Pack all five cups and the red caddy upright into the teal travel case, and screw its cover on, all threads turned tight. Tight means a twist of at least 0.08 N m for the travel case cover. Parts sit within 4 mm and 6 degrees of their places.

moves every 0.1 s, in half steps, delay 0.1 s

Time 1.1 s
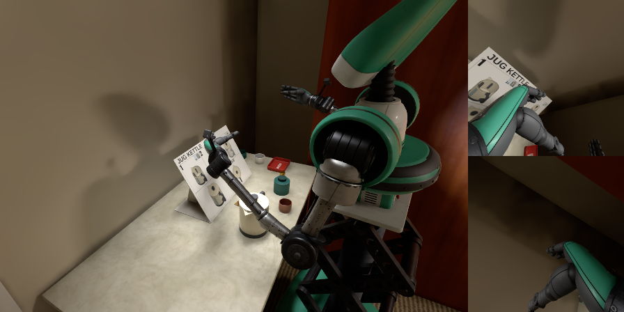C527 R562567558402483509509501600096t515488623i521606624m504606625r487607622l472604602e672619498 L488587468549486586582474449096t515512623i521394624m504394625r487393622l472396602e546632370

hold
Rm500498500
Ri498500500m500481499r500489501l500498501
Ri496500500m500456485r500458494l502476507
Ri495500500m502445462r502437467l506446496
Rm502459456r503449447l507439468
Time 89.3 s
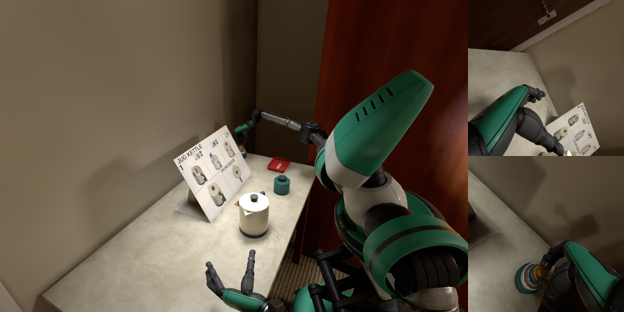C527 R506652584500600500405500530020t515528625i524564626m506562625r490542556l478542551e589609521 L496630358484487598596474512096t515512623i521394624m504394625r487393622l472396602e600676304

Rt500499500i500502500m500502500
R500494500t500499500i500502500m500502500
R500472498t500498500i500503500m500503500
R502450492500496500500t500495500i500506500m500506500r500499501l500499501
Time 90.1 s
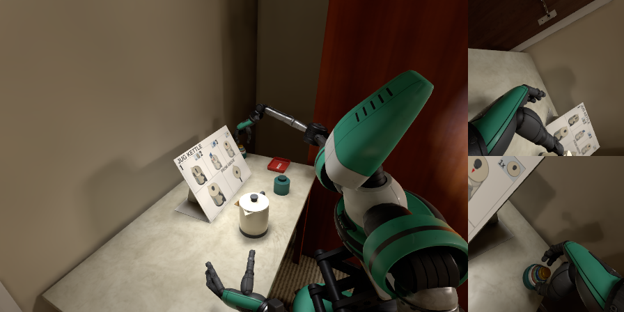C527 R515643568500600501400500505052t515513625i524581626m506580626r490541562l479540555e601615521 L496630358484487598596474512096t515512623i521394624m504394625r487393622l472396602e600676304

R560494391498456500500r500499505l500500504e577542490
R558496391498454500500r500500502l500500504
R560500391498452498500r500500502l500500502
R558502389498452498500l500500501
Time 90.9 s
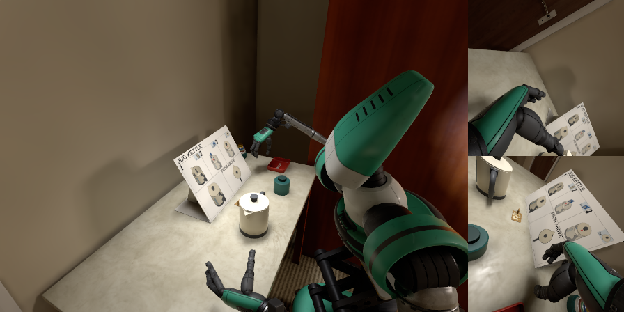C527 R538643523500600501417501444054t515512625i524581626m506581626r490540566l478539559e625630514 L496630358484487598596474512096t515512623i521394624m504394625r487393622l472396602e600676304

R558510389498454500500e537528474
R556510389496454500500e537524474
R558510389496452498500
R556512395498452498500
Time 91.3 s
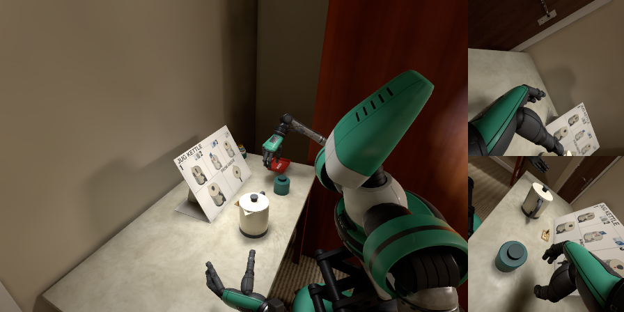C527 R549645504500600502437501423054t515512625i524581626m506581626r490540566l478539559e633636508 L496630358484487598596474512096t515512623i521394624m504394625r487393622l472396602e600676304

R540508422498460498500
R524504453496472498500
R511502481496484498500
hold
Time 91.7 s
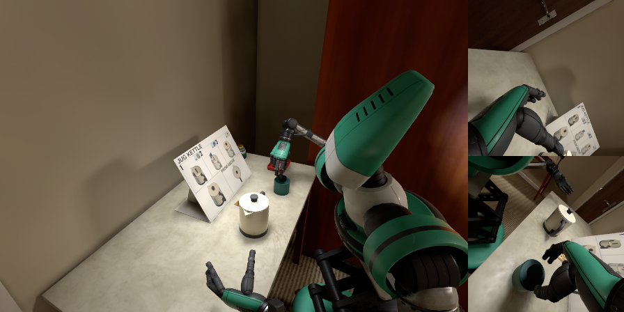C527 R555646493500600501454501411054t515512625i524581626m506581626r490540566l478539559e634638507 L496630358484487598596474512096t515512623i521394624m504394625r487393622l472396602e600676304

hold
hold
hold
hold
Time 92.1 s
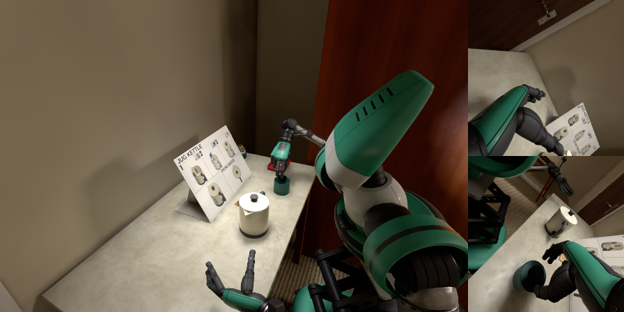C527 R555647492501600500455501411054t515512625i524581626m506581626r490540566l478539559e634638507 L496630358484487598596474512096t515512623i521394624m504394625r487393622l472396602e600676304

hold
R500512496t500505500i500495500m500495500
R500526494500500502500
R500534496i500495500m500494500
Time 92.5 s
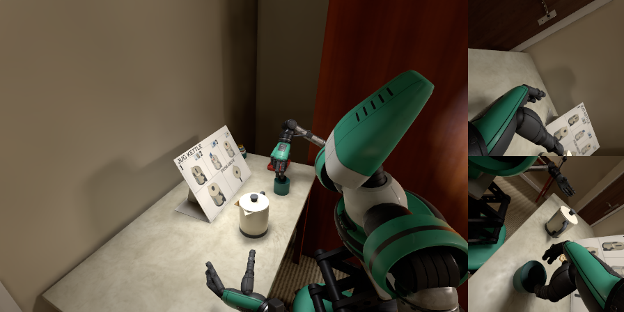C527 R555650492500600500455500411046t515516625i524577626m506577626r490540566l478539559e635638506 L496630358484487598596474512096t515512623i521394624m504394625r487393622l472396602e600676304

R500532500t500504500i500494500m501494500
R500522500t500504500i500494500m501494500
R500512500t500504500i500494500m500494500e508496496
Rt500499500i500494500m500494500
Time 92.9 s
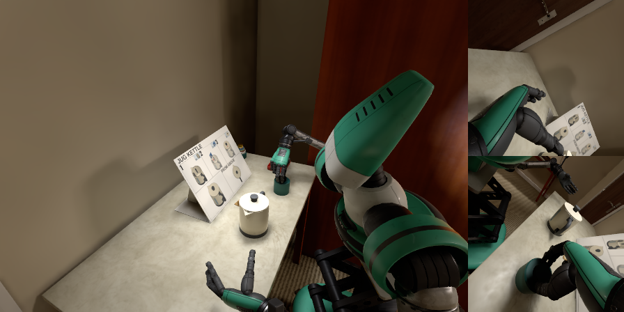C527 R555654492500600500455500411037t515519625i524571626m507571626r490540566l478539559e637639504 L496630358484487598596474512096t515512623i521394624m504394625r487393622l472396602e600676304

Rt500499500i500494500m500497500
Rt501506499i499498499m500498499
Rt501516497i499497499m500496498r500500497l501500498
Rt502523495i499493498m499493497
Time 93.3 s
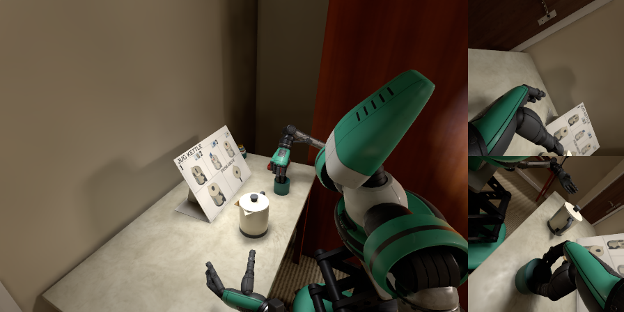C527 R555654492500600500455500411034t515520624i524569625m507569625r490541565l479539558e637639504 L496630358484487598596474512096t515512623i521394624m504394625r487393622l472396602e600676304

R500500500t502522495i499490498m499491497r500500497l501501497
Ri499489497m500489496r500500497
Rr500500497l501500498
Ri498489497r500500497l500500498
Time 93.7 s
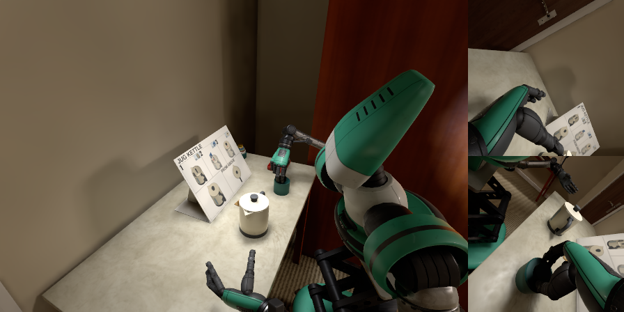C527 R554654492500600500455500411032t515521624i525569625m507568625r490540562l479540556e637639504 L496630358484487598596474512096t515512623i521394624m504394625r487393622l472396602e600676304

Rt501521495m499490497r500500497l500500498
R502496500
R502474502500502500500r500501497l500501498
R501450510500508500500
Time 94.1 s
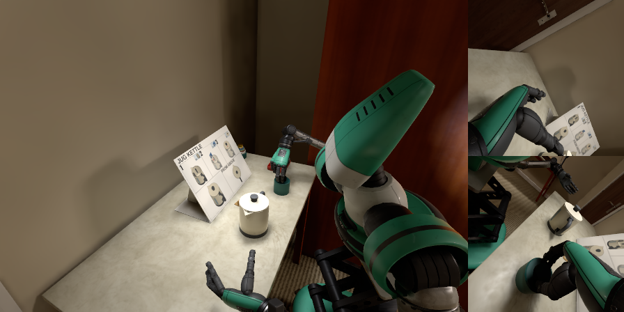C527 R555652492500600500454500411032t515521624i524569625m506568625r490541559l479540553e637639504 L496630358484487598596474512096t515512623i521394624m504394625r487393622l472396602e600676304

R502436542500528500500
R504434576498548500500r499501498l500501498
R505442600498556500500e500488506
R507456604500552498500e500484508
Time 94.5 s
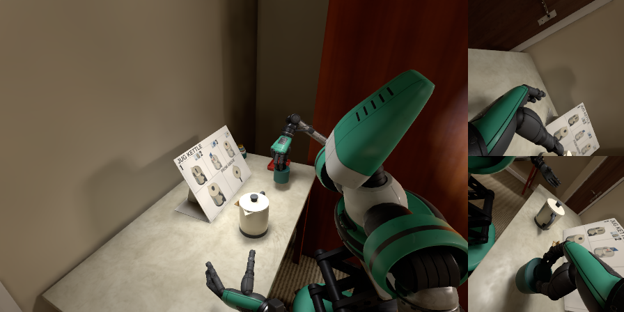C527 R555640505500600499432499427032t515521624i524569625m506568625r490542556l478542551e635637506 L496630358484487598596474512096t515512623i521394624m504394625r487393622l472396602e600676304

R506472582500540498500e502484506
R503484550502526500500
R503494522502514500500
R502498508
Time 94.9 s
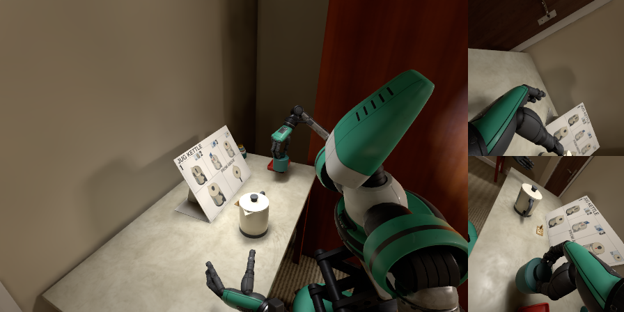C527 R556636517500600500418500443032t515521624i524569625m506568625r490542556l478542551e636635507 L496630358484487598596474512096t515512623i521394624m504394625r487393622l472396602e600676304

hold
hold
hold
B505495500
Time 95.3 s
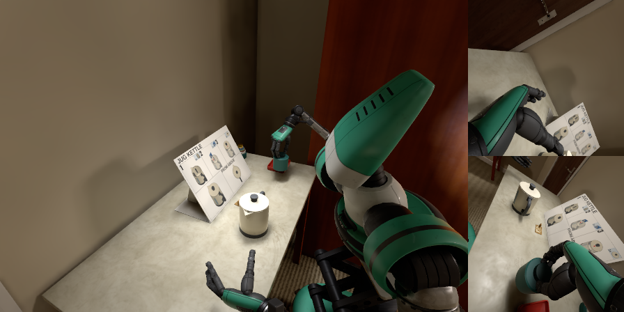C527 R556636518500600500418500443032t515521624i524569625m506568625r490542556l478542551e636635507 L496630358484487598596474512096t515512623i521394624m504394625r487393622l472396602e600676304

B515486501
B525477502
B533470502
B537466502
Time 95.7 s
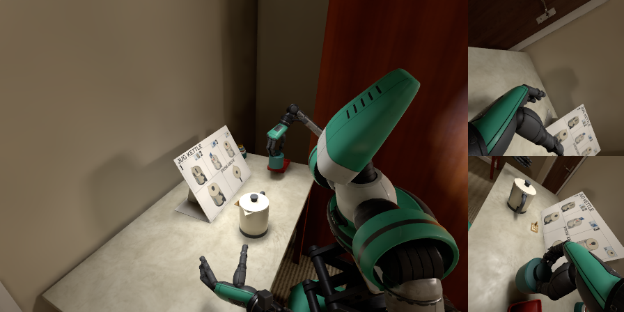C527 R544636527500600500418500443032t515521624i524569625m506568625r490542556l478542551e626635515 L485630367484487598596474512096t515512623i521394624m504394625r487393622l472396602e592676312

B538465502
B534468502
B528474502
B519482502
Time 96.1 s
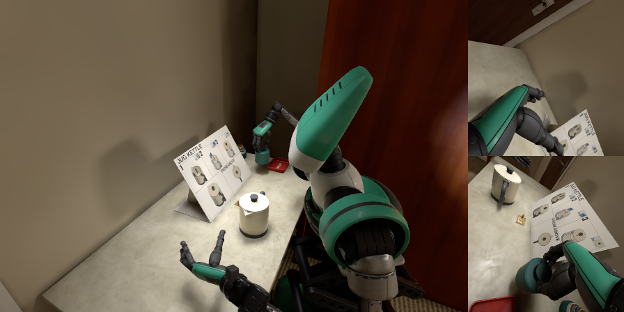C527 R531636539500600500418500443032t515521624i524569625m506568625r490542556l478542551e612635528 L473631378483487598596474513096t515512623i521394624m504394625r487393622l472396602e578676325

B509492501
hold
hold
hold
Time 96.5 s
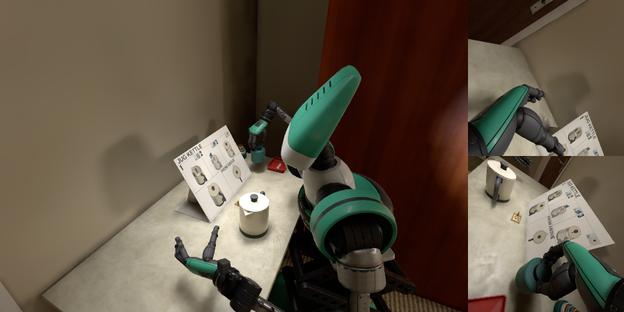C527 R530635540500600500418500442032t515521624i524569625m506568625r490542556l478542551e609635530 L472630379483487598596474513096t515512623i521394624m504394625r487393622l472396602e576676327

hold
R487490525500504500500
R473476551500506500500
R456464580500508500500
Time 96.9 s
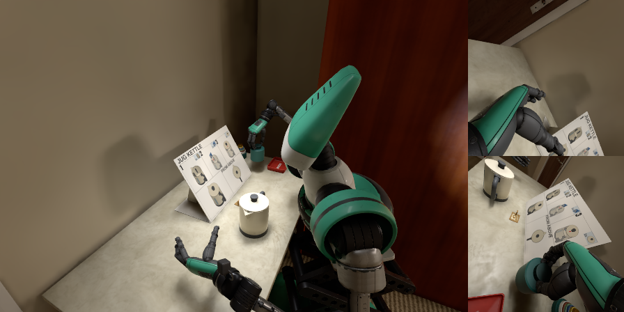C527 R526633547500600500417500445032t515521624i524569625m506568625r490542556l478542551e606633533 L471630379483487598596474513096t515512623i521394624m504394625r487393622l472396602e576676327

R443462599500510500500
R434466611500512500500
R430474612502512500500e420436538
R430492612502510500500
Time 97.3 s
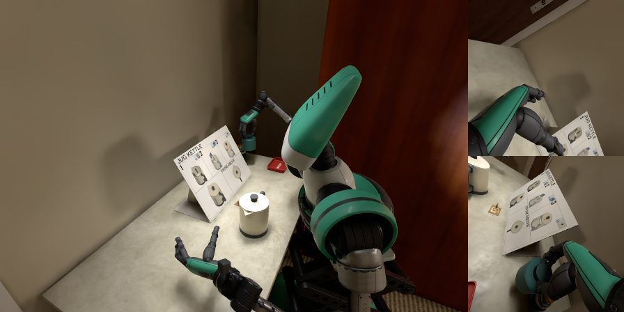C527 R512627569500600499413500451032t514521624i524569625m506568625r490542556l478542551e591622542 L471630380483487598596474513096t515512623i521394624m504394625r487393622l472396602e576676327

R432510607502510500500
R450518583504508500500
R469518554504506500500
R487510525
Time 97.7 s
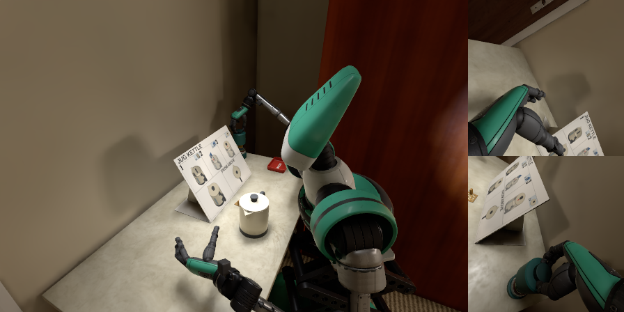C527 R503630584501600499411500455032t514521624i524569625m506568625r490542556l478542551e577614544 L471630380483487598596474513096t515512623i521394624m504394625r487393622l472396602e576676327

hold
hold
hold
hold
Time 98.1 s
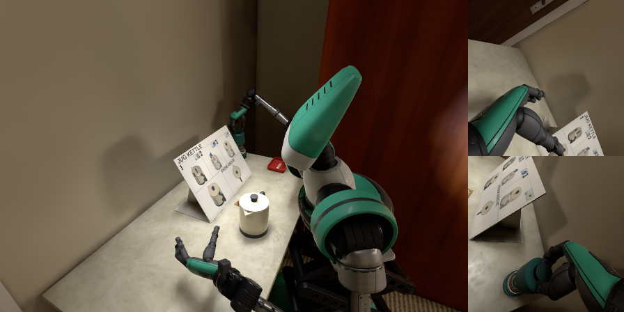C527 R503630585500600500410500456032t514521624i524569625m506568625r490542556l478542551e576613544 L471630380483487598596474513096t515512623i521394624m504394625r487393622l472396602e576676327

R500498500
hold
hold
R506510498
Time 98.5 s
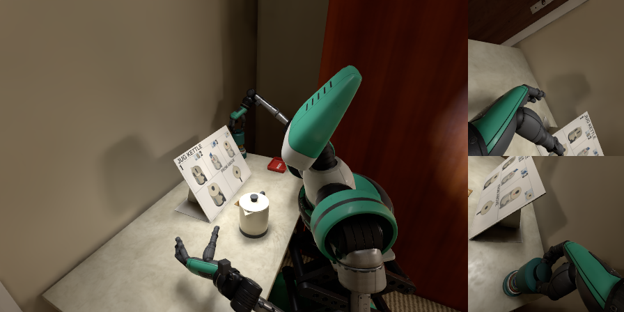C527 R503630585500600500410500456032t514521624i524569625m506568625r490542556l478542551e576613544 L471630380483487598596474513096t515512623i521394624m504394625r487393622l472396602e576676327

R514522495
R516534495
R512540495
R508542496
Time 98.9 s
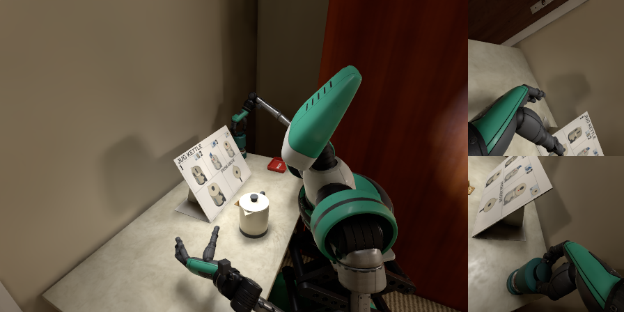C527 R505637584500600500410500456032t514521624i524569625m506568625r490542556l478542551e581617544 L471630380483487598596474513096t515512623i521394624m504394625r487393622l472396602e576676327

R504540498
R502530500
R502520500
R502510500
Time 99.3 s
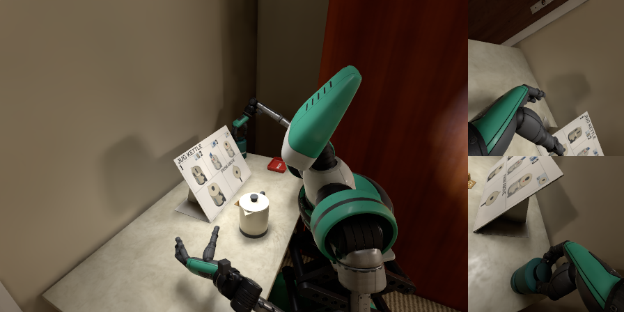C527 R506644584500600500410500456032t514521624i524569625m506568625r490542556l478542551e584619543 L471630380483487598596474513096t515512623i521394624m504394625r487393622l472396602e576676327

hold
hold
hold
R500502500
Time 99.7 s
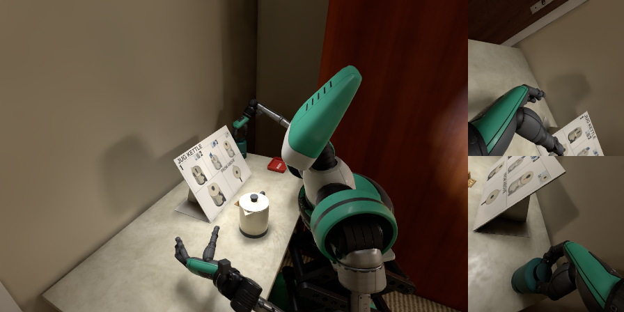C527 R506644584500600500410500456032t514521624i524569625m506568625r490542556l478542551e584619543 L471630380483487598596474513096t515512623i521394624m504394625r487393622l472396602e576676327

R500508500
R500512498e508498498
R500512498e506496500
R500510500
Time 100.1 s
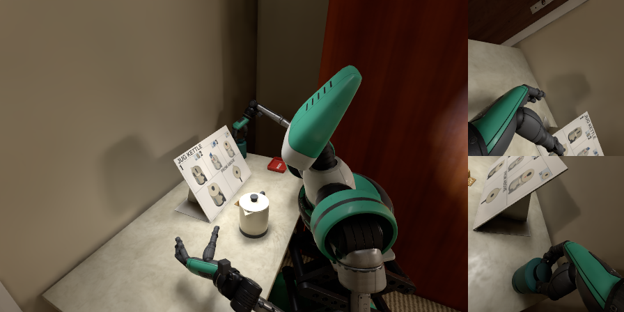C527 R506646584500600500410500456032t514521624i524569625m506568625r490542556l478542551e585619543 L471630380483487598596474513096t515512623i521394624m504394625r487393622l472396602e576676327

R502510500
R500498500
hold
hold
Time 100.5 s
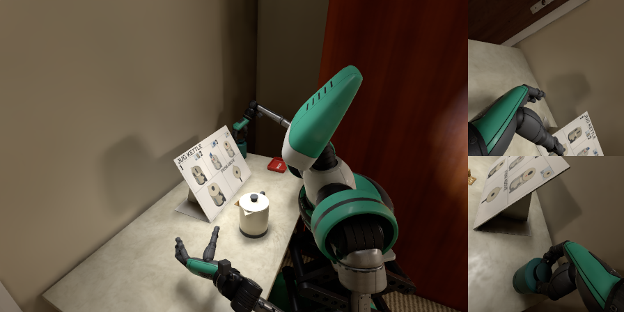C527 R506647584500600500410500456032t514521624i524569625m506568625r490542556l478542551e585619543 L471630380483487598596474513096t515512623i521394624m504394625r487393622l472396602e576676327

hold
R500500500
hold
R500500500500504500500t501523494i498488497m501490496r500501500
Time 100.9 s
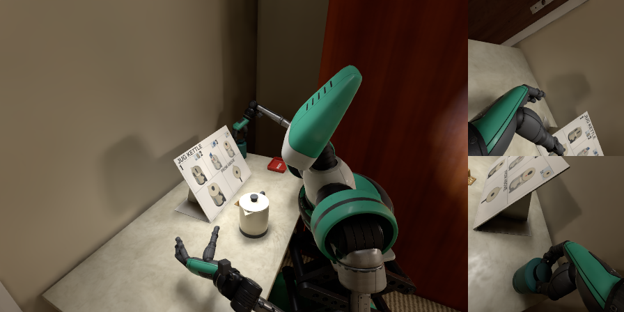C527 R506647584500600500410500456032t514521624i524569625m506568625r490542556l478542551e585619543 L471630380483487598596474513096t515512623i521394624m504394625r487393622l472396602e576676327

R500502502500536500500t501529492i498486496m500487495
R500502502500578500500i498485496
R502504504500604500500t502530491
R500504504500610500500
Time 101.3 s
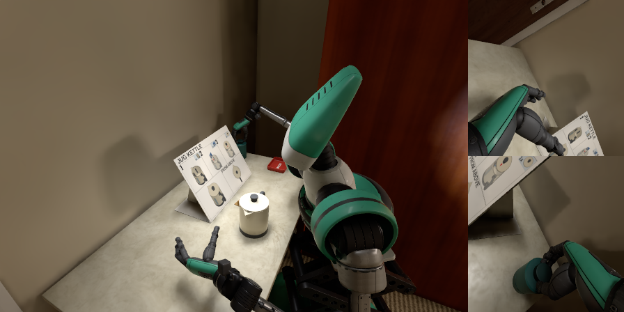C527 R506647584501600500400501509032t513521624i524568625m506568625r490543556l478542551e594623540 L472630379483487598596474513096t515512623i521394624m504394625r487393622l472396602e576676327

R500502504500610500500
R500504504500610500500
R500504504502612500500
R500504502502608500500
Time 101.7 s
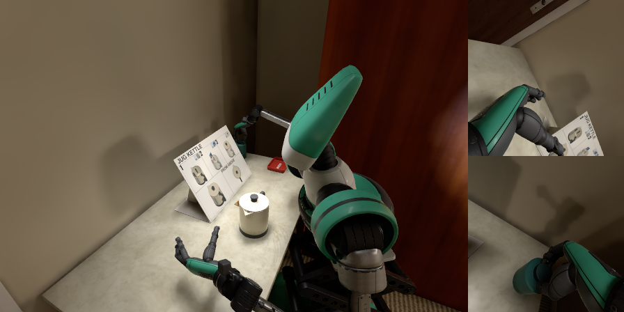C527 R506647584500600499429501570032t513521624i524568625m506568625r490543556l478542551e599623539 L471630379483487598596474513096t515512623i521394624m504394625r487393622l472396602e576676327

R500504502502576500500
R500502504500534500500
hold
Rt505529491
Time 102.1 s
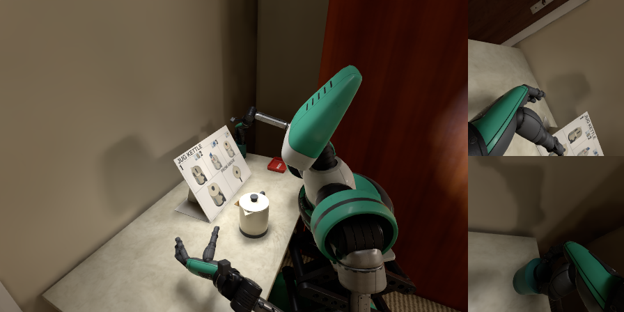C527 R506647584500600500456500590032t513521624i524568625m506568625r490543556l478542551e596622540 L471630379483487598596474513096t515512623i521394624m504394625r487393622l472396602e576676327

R500500500500500500500t504525493i498488496m500488495
Rt501511498i499495499m500495498
R502500502t499500500i500501500m500501500
R502496502502500498500t499499500e496508500
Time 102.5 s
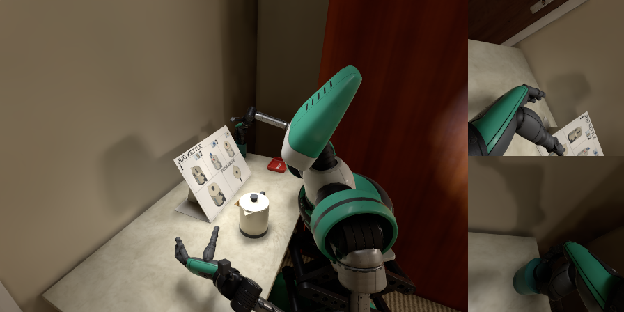C527 R506647584499600500456500590034t513520624i524569625m506568625r490543556l478542551e596622540 L471630380483487598596474513096t515512623i521394624m504394625r487393622l472396602e576676327

R502494502502496498500t499499500i500502500m500502500e492516500
R502492500500460498500t499499500i500502500m500502500e506520494
R502490500498414498500t500497500i500505500m500505500e517518491
R502492498500386498500t501492500i500510500m500510500r500498503l500499501e510518493
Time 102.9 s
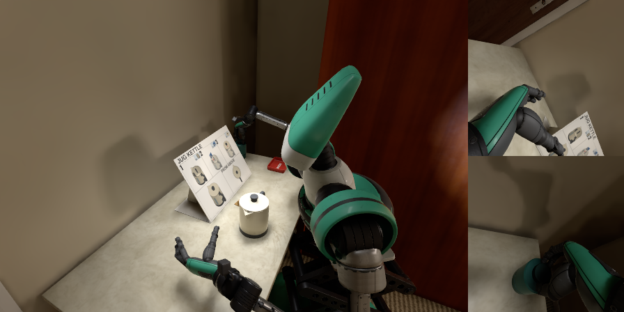C527 R506645584502600500426501567041t513517625i524574626m506573625r490543556l478542551e597625539 L471630380483487598596474513096t515512623i521394624m504394625r487393622l472396602e576676327

R500496498500378500500t502495500r500498506l501498505e492506502
R500500500498376502500r500499505l500498504
R498500500498376502500t501501500r500500503l501498504
R498498498498376502500r500500502l500499505
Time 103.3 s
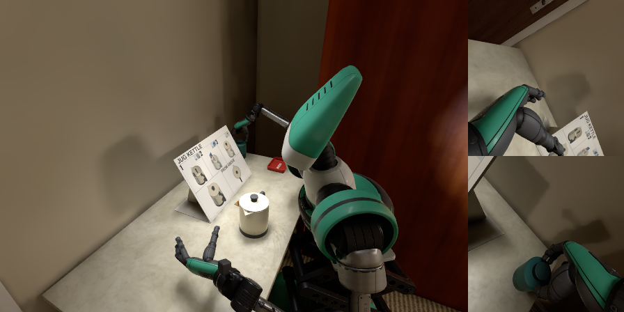C527 R506645584502600501401502486052t515513625i524581625m506580625r490541562l478539556e592625541 L471630380483487598596474513096t515512623i521394624m504394625r487393622l472396602e576676327

R498498498498376502500r500500502
R500498498498376500500r500500502
R500498498500380500500r500500502
R500496498500416500500r500500502
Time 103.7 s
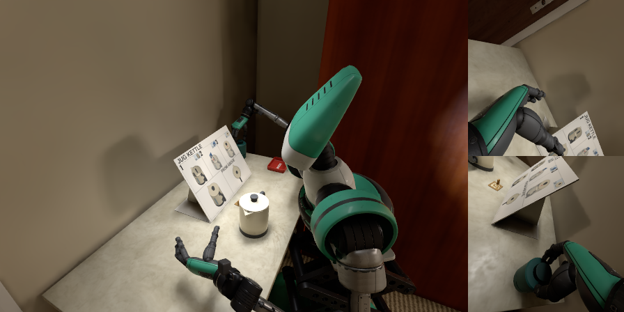C527 R506645584501600501438501422052t515513625i524581625m506580625r490541564l478539559e571613544 L471630380483487598596474513096t515512623i521394624m504394625r487393622l472396602e576676327

R500496498500462500500
Rr500500501
hold
hold
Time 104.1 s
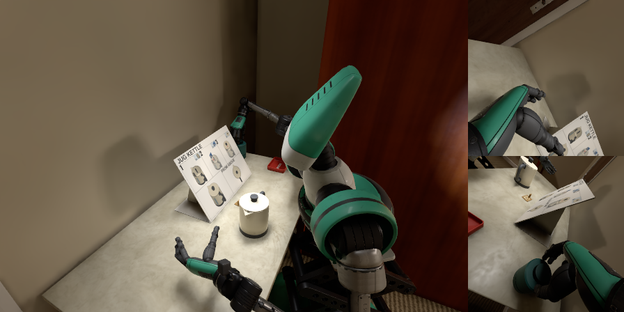C527 R506645584500600500452501412052t515513625i524581625m506580625r490541565l478539560e565609544 L471630380483487598596474513096t515512623i521394624m504394625r487393622l472396602e576676327

hold
hold
Rt500502500i500498500m500498500
R498500500t500505500i500495500m500495500
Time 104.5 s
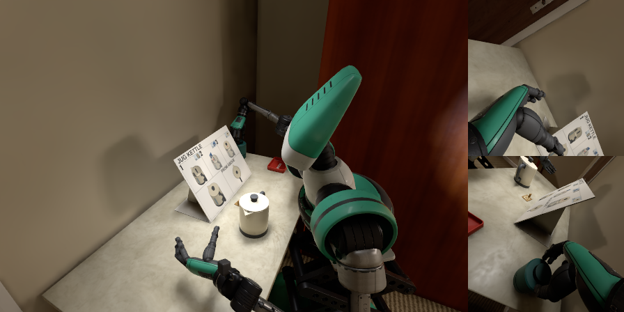C527 R506645584501600501452501412051t515514625i524580625m506580625r490541565l478539560e565609544 L471630380483487598596474513096t515512623i521394624m504394625r487393622l472396602e576676327

R494502498i500495500
R494504498498500500500t500505500i500495500m500495500
R498504498t500504500i500494500m500495500
R500504500t500504500i500495500m500495500
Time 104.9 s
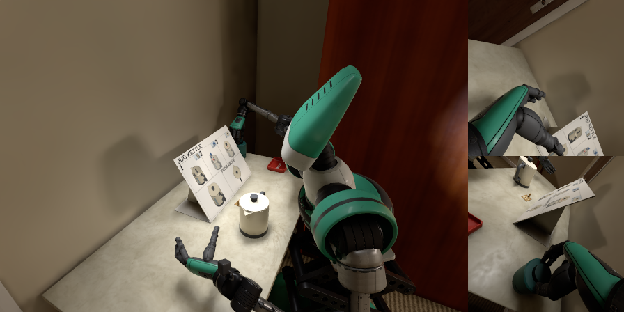C527 R505646584501600500452500412040t515518625i524574626m506573625r490541565l478539560e564609544 L471630380483487598596474513096t515512623i521394624m504394625r487393622l472396602e576676327

R500504500t500499500i500494500m500495500
Ri500494500m500495500
R500502500500502502500i500499500m500495500
R502506502500534500500m500495500
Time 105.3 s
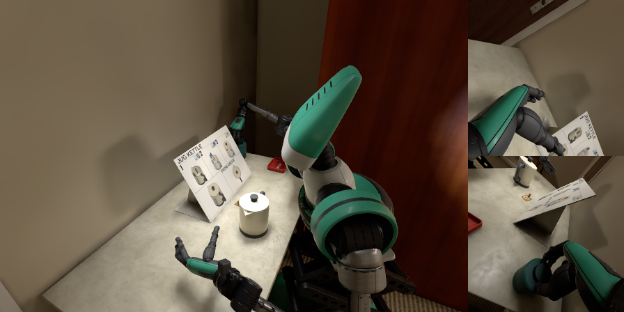C527 R505646584500600500450500414036t515517625i524569626m506567626r490541565l478539560e565609544 L471630379483487598596474513096t515512623i521394624m504394625r487393622l472396602e576676327

R502508502500572500500t501511499i499495499m500497499
R502506502500596500500t502521496i498489498m500494497r500500497l501501498
R504506504500602500500t503530492i498485496m500489495
R504506504500604500500t504530491i498485495m500488494r500500497l501501497
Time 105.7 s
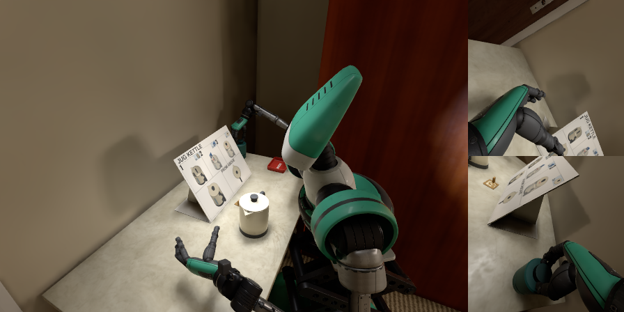C527 R505647584500600500407500462032t514520624i524568626m506567625r490541563l479540558e582622543 L472630379483487598596474513096t515512623i521394624m504394625r487393622l472396602e576676327

R504504502500604500500t504530491i498483495m500486495r500500497
R504504502500604500500l501500498
R504504502500604500500r500500497l500500498
R504504500500604498500
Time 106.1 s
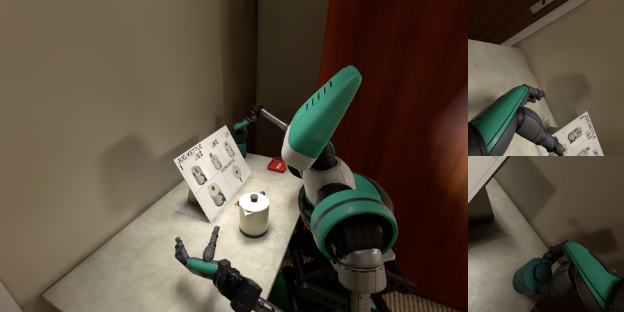C527 R505647584500600499403500525032t514521624i524568626m507567625r490541560l479540555e594631539 L471630380483487598596474513096t515512623i521394624m504394625r487393622l472396602e576676327

R502506500500602498500t505529491m499485494r500501497l500500498
R502504498500602498500
R502504498500600498500r500501498l500501498
R502504498500572498500
